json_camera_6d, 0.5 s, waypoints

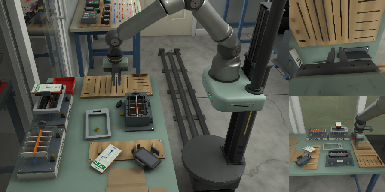R -130 -64 1353, -1 81 58, 100 -4 7, 14. Base. Camera 1674, 1 -81 -58
{"arm": {"position": [-0.130, -0.064, 1.353], "rotation": [-0.076, -0.580, 0.811, 0.997, -0.039, 0.065], "gripper": 0.014}, "base": [0.000, 0.000, 0.000]}

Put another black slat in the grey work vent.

{"arm": {"position": [-0.168, -0.099, 1.435], "rotation": [-0.076, -0.581, 0.810, 0.997, -0.038, 0.066], "gripper": 0.014}, "base": [0.000, 0.000, 0.000]}
